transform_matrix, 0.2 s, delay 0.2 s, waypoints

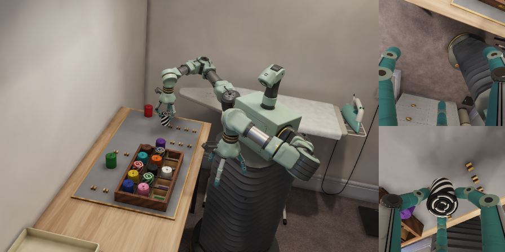R 230 -520 956, 0 0 -100, -94 34 0, 48, tips 0 -32 146, 28 16 146, -28 16 146. L 421 163 1127, 0 1 -100, 0 -100 -1, 142, tips 0 82 147, 71 -41 147, -71 -41 147. Base. Camera 1242 891 2014, -54 -64 -54, -80 59 10
right matrix: -0.345 -0.939 0.003 0.230 -0.939 0.345 -0.004 -0.520 0.003 -0.004 -1.000 0.956; gripper: 0.048; thumb: 0.000 -0.032 0.146; index: 0.028 0.016 0.146; middle: -0.028 0.016 0.146
left matrix: 1.000 0.002 0.001 0.421 0.002 -1.000 0.005 0.163 0.001 -0.005 -1.000 1.127; gripper: 0.142; thumb: 0.000 0.082 0.147; index: 0.071 -0.041 0.147; middle: -0.071 -0.041 0.147
base: 0.000 0.000 0.000

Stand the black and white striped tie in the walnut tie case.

right matrix: -0.303 -0.953 -0.001 0.262 -0.953 0.303 0.001 -0.461 -0.001 0.001 -1.000 0.962; gripper: 0.033; thumb: 0.000 -0.022 0.143; index: 0.015 0.008 0.141; middle: -0.015 0.010 0.141
left matrix: 1.000 0.002 0.002 0.422 0.002 -1.000 0.004 0.163 0.002 -0.004 -1.000 1.126
